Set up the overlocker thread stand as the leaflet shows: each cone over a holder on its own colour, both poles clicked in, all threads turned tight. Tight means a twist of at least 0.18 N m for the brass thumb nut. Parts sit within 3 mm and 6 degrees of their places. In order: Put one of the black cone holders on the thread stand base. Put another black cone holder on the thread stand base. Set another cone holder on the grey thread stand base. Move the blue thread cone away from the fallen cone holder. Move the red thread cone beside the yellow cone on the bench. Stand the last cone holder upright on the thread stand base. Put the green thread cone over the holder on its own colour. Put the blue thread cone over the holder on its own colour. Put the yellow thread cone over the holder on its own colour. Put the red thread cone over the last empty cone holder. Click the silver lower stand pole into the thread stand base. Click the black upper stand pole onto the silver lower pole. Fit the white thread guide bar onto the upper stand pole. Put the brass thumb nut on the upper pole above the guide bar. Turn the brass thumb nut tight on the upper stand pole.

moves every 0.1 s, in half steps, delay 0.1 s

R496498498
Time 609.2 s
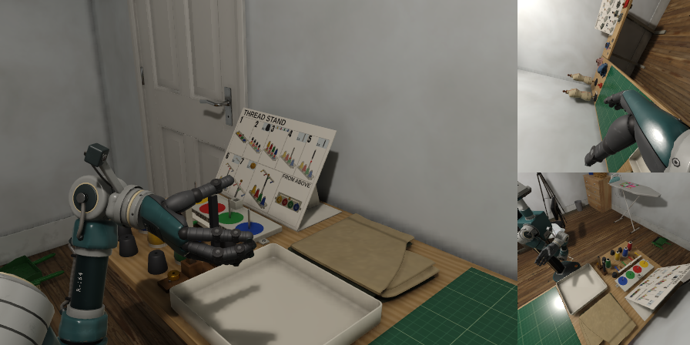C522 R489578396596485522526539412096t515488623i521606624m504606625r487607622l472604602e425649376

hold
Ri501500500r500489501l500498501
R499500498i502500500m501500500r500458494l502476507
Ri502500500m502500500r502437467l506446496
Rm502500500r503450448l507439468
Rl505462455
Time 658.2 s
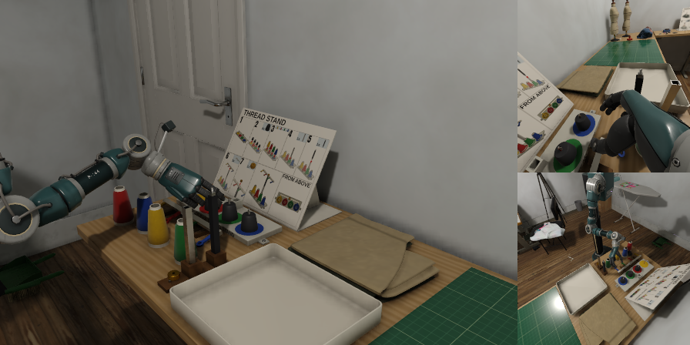C522 R461625517551573545567499426056t515512624i524582625m506582625r490540566l478539559e370607452

R395482511507502491500e433508481
R395488518507500491500e453500472
R395494523507500491500e475494466
R396500524507502491500e484494470
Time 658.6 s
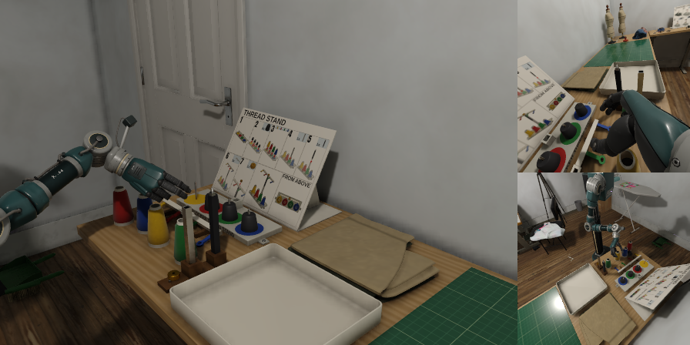C522 R439620519556567549566500425056t515512624i524582625m506582625r490540566l478539559e357608447

R395504527507502491500e491494477
R396504529508500493500e483498487
R404506527508500493500e490500494
R415508525506500494500e491502501
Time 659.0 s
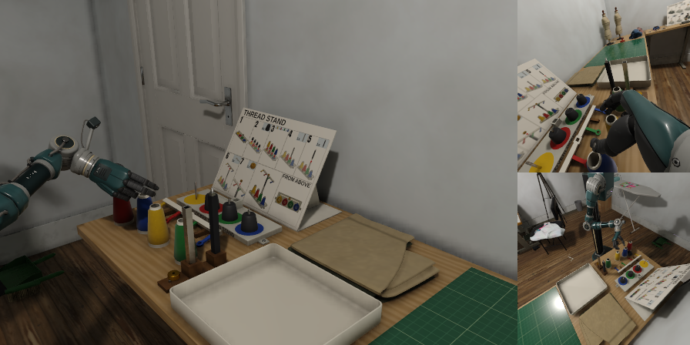C522 R418621524560562551565500424056t515512624i524582625m506582625r490540566l478539559e354607442

R441510521504500495500e490502506
R465512516
R485508509
hold
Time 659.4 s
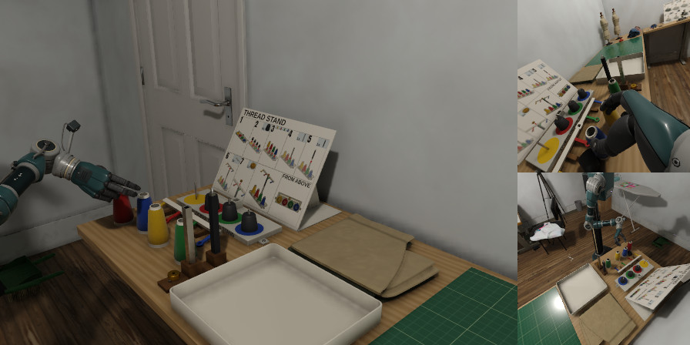C522 R407623528562559552565500424056t515512624i524582625m506582625r490540566l478539559e351608443

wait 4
R498500501
hold
hold
hold
R504512507
R510528513
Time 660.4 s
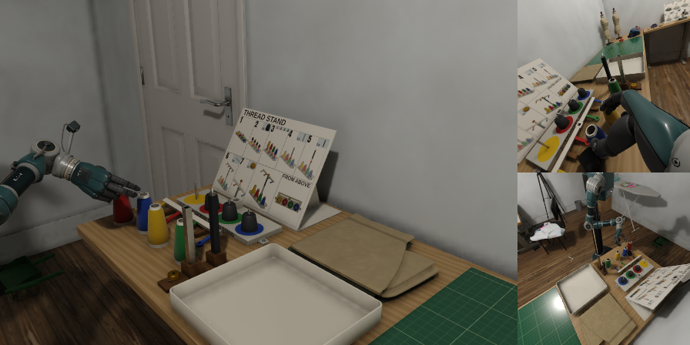C522 R407623528562559552565500424056t515512624i524582625m506582625r490540566l478539559e351608443

R518544519
R522552522
R520550523
R516540519t500503500i500497500m500497500e515504517
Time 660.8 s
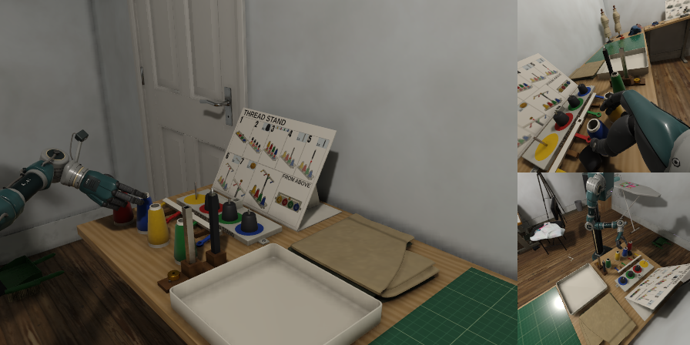C522 R411631532562559552565500424056t515512624i524582625m506582625r490540566l478539559e352609447

R512528512t500505500i500495500m500495500
R507518508i500495500m500495500
R501510502t500504500i500495500m500495500
R498502501t500504500i500495500m500495500
